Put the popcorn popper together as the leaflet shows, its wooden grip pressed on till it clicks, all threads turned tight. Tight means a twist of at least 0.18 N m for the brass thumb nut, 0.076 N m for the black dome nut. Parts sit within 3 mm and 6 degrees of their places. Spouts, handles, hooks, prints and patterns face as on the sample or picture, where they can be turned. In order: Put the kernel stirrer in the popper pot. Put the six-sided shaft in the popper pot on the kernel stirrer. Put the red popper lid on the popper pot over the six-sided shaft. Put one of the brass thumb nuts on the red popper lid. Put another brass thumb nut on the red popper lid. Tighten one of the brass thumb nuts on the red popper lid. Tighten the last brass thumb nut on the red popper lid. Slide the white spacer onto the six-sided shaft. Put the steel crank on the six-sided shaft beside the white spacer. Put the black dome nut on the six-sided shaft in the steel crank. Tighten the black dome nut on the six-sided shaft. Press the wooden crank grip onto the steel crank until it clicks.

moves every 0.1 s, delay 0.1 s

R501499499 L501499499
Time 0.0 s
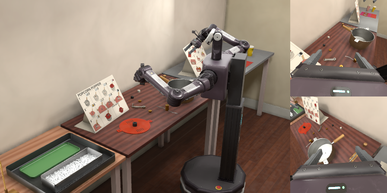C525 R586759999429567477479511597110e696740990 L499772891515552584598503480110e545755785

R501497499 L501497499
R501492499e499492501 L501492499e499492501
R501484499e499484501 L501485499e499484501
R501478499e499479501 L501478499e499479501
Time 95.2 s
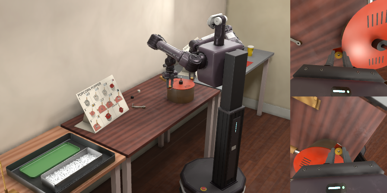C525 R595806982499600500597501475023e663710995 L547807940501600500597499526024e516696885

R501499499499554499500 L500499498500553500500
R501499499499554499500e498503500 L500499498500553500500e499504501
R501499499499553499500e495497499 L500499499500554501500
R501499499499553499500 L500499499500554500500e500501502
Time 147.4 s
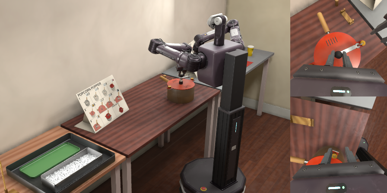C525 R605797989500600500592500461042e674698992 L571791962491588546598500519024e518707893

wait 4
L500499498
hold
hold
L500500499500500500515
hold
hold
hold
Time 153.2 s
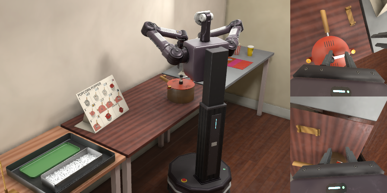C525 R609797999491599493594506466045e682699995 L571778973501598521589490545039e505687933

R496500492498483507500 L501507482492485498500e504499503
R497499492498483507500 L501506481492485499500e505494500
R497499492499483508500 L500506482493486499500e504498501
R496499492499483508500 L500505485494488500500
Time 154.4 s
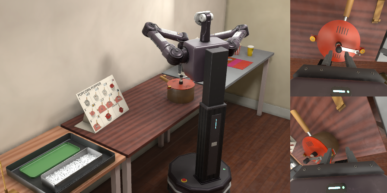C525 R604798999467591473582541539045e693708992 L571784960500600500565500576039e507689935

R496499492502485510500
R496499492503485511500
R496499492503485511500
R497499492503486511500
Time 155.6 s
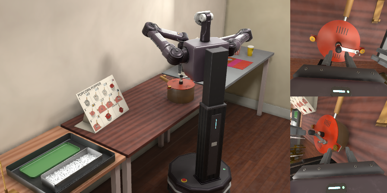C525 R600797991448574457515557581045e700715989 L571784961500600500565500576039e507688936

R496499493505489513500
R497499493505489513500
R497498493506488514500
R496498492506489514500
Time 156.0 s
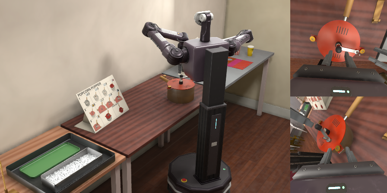C525 R598797987442566452485550585045e701717988 L571783961500600500565500576039e507688936

R496499492506490514500e501509499
R497499492506490514500
R497499493507490514500
R496498492507490515500
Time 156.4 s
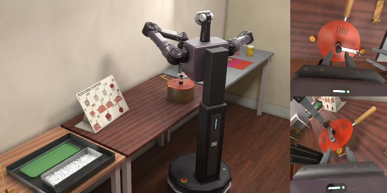C525 R597797985437557447462536585045e703720987 L571783961500600500565500576039e507688936

R497498492507491515500
R497499493507491514500
R497499493507492514500
R497498494506493513500
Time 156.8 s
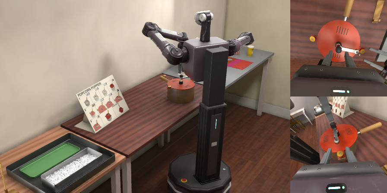C525 R596796982433549444443516581045e703722987 L571783961500600500565500576039e507688936

R498499495505495509500
R498499496503497506500
hold
R500499498500500501500
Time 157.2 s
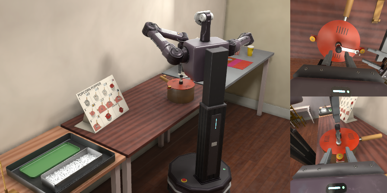C525 R595796980431542442436501577045e703723987 L571783961500600500565500576039e507688936

hold
hold
hold
R499500499
R496502497 L499500499500499500500
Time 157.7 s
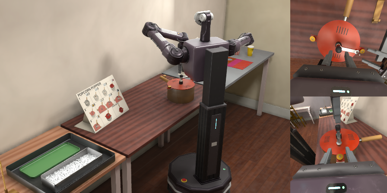C525 R595796980430542441436500577045e703723987 L571783961500600500565500576039e507688936

R490505492 L499500499500497500500
R486508488 L499505498501497500500
R484510487501501499500 L499514499
R484509488 L498519499
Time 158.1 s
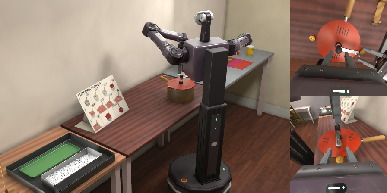C525 R590799977431542441436500577045e700724989 L571785961500600500562500578039e506689936

R488506490 L499518499
R493503493 L499513499
R497501496 L500505499
L500501498
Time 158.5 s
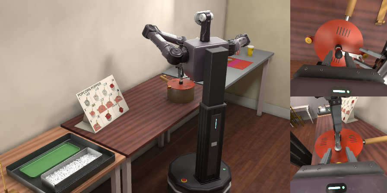C525 R586802973430543442436500577045e697727992 L571792961500600500562500578039e507693939

hold
R500500499500500500460 L499499498500500500460
R500500499500500500460
R500499499500500500460 L500499499
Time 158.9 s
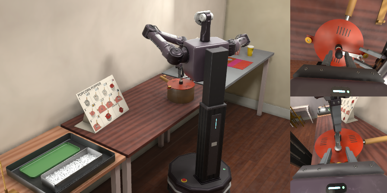C525 R586802973430543442436500577045e697727992 L571792961500600500562500578039e507693939

R500499499500500500460
hold
hold
R499499498501500499500
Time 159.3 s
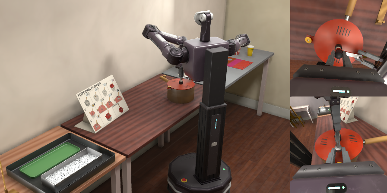C525 R586802974430542442436500577021e697727992 L571792961499600500562500578024e507693939

R500497499503500497500
R500496499504500496500
R500496499503500497500
R500497499502500498500
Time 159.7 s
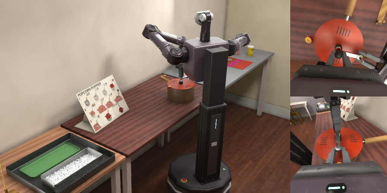C525 R586801974432548444436500577021e697725992 L571792961499600500562500578024e507693939

hold
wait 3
R499499498
R498499498
hold
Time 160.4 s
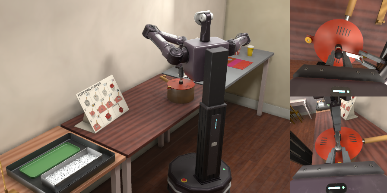C525 R586800974433549445436500577021e697724991 L571792961499600500562500578024e507693939

hold
R498499498500500500500 L500500499500520499500
L500500499500541499500e503492497
L500500499500549500500
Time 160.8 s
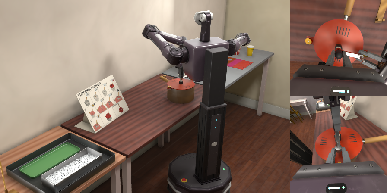C525 R586800974433549444436500577021e697724992 L571792961500600500571500570024e507693939

R499499498 L500500498500549500500
L500500498500549500500
L500500498500549500500e506490498
Re497497503 L499500499499548500500
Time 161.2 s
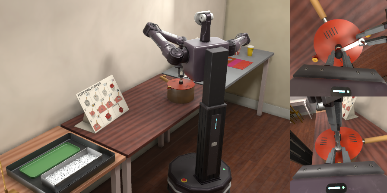C525 R586800974433549444436500577021e697725992 L571792961500600500600500504024e508689938

L499500499499548500500
L499500498500548500500
L499500498500549501500
L499500498500549501500e510489499
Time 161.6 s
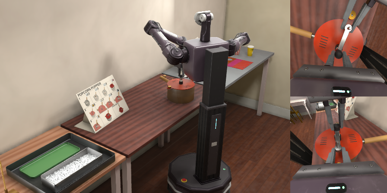C525 R586800974433549445436500577021e696724992 L571792961501600500576499436024e510685936

L499500499500549500500
L499500499500548500500
L499500499500548501500
L499500499500549501500e511489499
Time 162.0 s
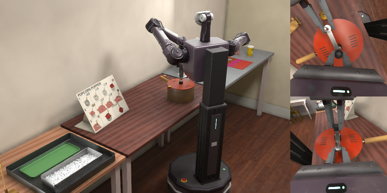C525 R586800974433549445436500577021e696724992 L571792961501600499512499401024e514681935

L500500499500549500500
L500500499500548500500
L499500499500548500500
L499500499500549500500e512490498
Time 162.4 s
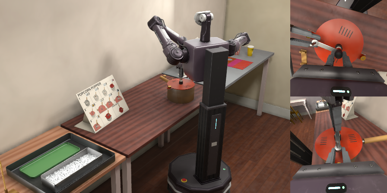C525 R586800974433549445436500577021e696724992 L571792961500600499442499419024e518676934

L499500499500545500500
L500500499500528501500
L500500499500510501500
hold
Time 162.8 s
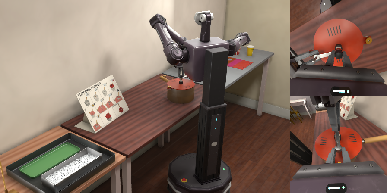C525 R586800974433549445436500577021e696724992 L571792961500600499406500466024e521673933

hold
L499500499500499500512
hold
hold
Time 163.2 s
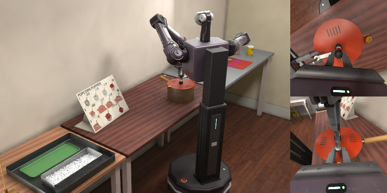C525 R586800974433549445436500577021e696724992 L571792961500600499405500468024e521673933

hold
L500500498500496501500
L500500498500477501500
L499500498500457500500
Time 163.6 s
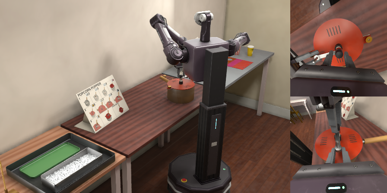C525 R586800974433549444436500577021e696724992 L571793961500600499406499466036e521673933

L499499499500449500500e490510503
L500499499501447500500
L500500499501446500500
L500500498500447500500
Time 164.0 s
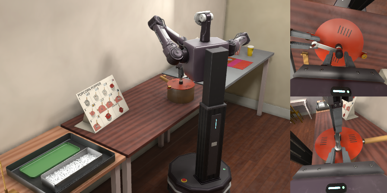C525 R586800974433549444436500577021e696724992 L571793961500600499443499418036e517677935

L499499498500447500500e493509503
L499499499500447500500
L500500499500447500500
L500500499500447500500
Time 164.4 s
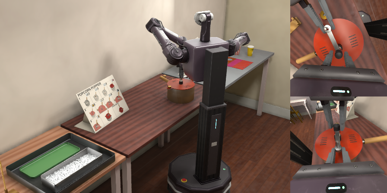C525 R586800974433549445436500577021e696724992 L571793961500600499531499405036e513682936

L499500498500446501500e494509503
L499499498500447501500
L500499499501447500500
L500500499501447500500
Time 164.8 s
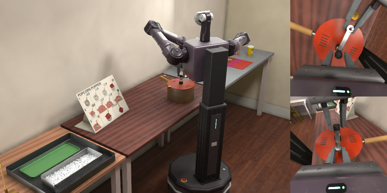C525 R586800974433549444436500577021e696724992 L571793961500600499591500457036e510686937

L499500498500447500500e496509502
L500500499500447500500
L500499499500447500500
L500499498500446500500e497509502
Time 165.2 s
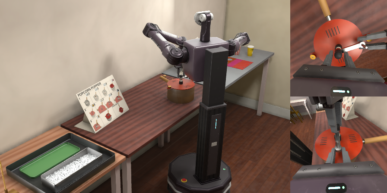C525 R586800974433549444436500577021e696724992 L571793961500600500593500536036e508691938

L499500498500446501500
L500500498500447501500
L500500499500447500500
L499500499501447500500e499500500
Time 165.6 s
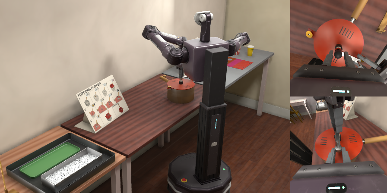C525 R586800974433549445436500577021e696724992 L571793961500600500537500593036e506695939

L499499499501447500500e503493499
L500499498500447500500
L500500498500446500500e499507502
L499500499500447500500e501496499
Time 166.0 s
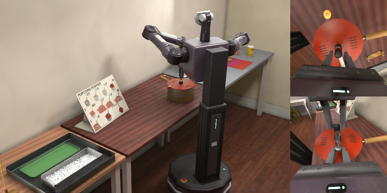C525 R586800974433549445436500577021e696724992 L571793961499600500458500591036e506696940

L499499499500447500500e502495499
L500499499500450500500
L500500498500469500500
hold
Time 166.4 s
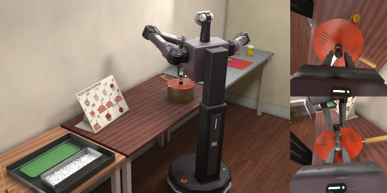C525 R586800974433549445436500577021e696724992 L571793961499600500406499534036e506696940

L499499499500499500500
L499499499500500500464
hold
hold
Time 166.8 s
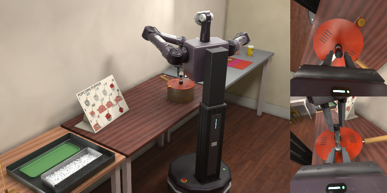C525 R586800974433549445436500577021e696724992 L571793961499600499403499525036e506697940

hold
L500500498
hold
L500500498500503500500
L500500498500521500500e502495499
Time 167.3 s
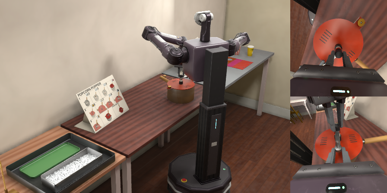C525 R586800974433549444436500577021e696724992 L571793961499600500403499525025e506697940

L500500499500541500500
L499500499500549499500
L499500498500550499500e503491497
L499500498500551500500
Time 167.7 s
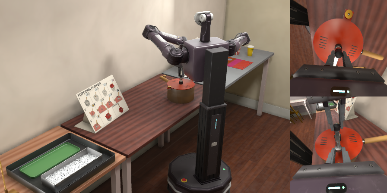C525 R586800974433549445436500577021e696724992 L571793961499600500422499562025e507694939

L500500498500551500500
L499500498500550500500e505491498
L499500498500551501500
L499500499500551501500
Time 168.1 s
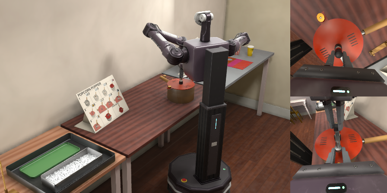C525 R586800974433549445437500577021e696724992 L571793961500600501496499600025e508690938

L499500499499550501500e507491499
L499500499499550501500
L499500499500551500500
L499500499500551500500e508490499
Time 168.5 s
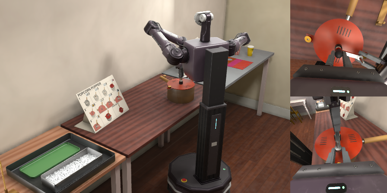C525 R586800974433549445437500577021e697724992 L571793961500600501567499574025e511686937

L499500499499550501500
L499500500499550501500
L500500500500551501500e510490499
L500500500500551501500
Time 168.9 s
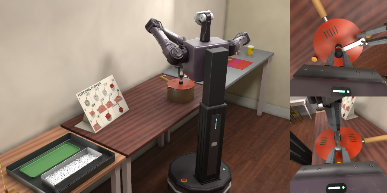C525 R586800974433549445436500577021e696724992 L571793960501600500600499506025e513682936

L500500500500551501500
L500500500500551500500e511489498
L500500500501551500500
L500500500501551500500
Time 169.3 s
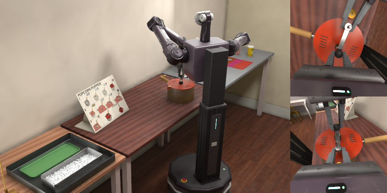C525 R586800974433549445436500577021e697724992 L571793960501600499575499434025e517677934

L500500500500551500500
L500500499500550500500e514489498
L501500499500550500500
L501500499500551500500
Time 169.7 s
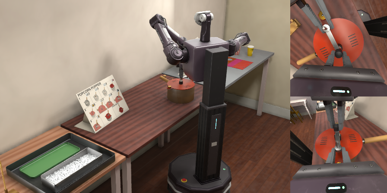C525 R586800974433549444436500577021e696724992 L571793961500600499508499400025e521672933

L501500499500551500500
L500500499500551500500
L500500498500551500500e516490497
L500500498500550500500
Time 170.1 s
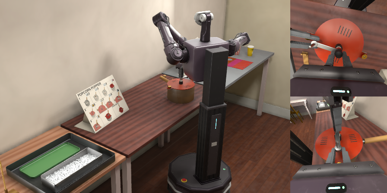C525 R586800974433549444436500577021e696724992 L571793961500600499436499423025e526669931

L500500498500547500500
L500500499500529501500
L500500499500510501500
hold
